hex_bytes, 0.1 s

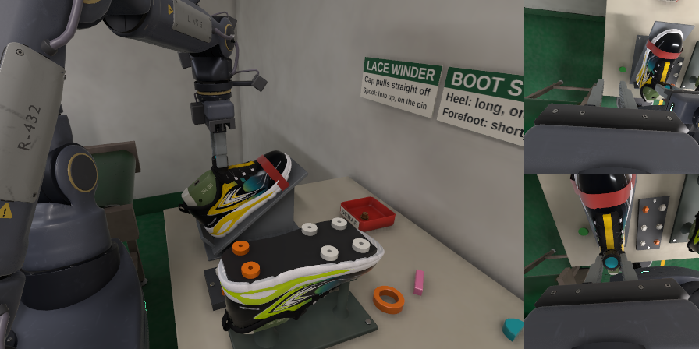R -91 236 583, 0 100 0, 33 0 -94, 31. L -123 145 744, 18 98 6, 33 0 -94, 28. Base. Camera 1247, -1 43 90, 100 2 0

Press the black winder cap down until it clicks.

8008008008008008009E8800800800800800800BED800800800
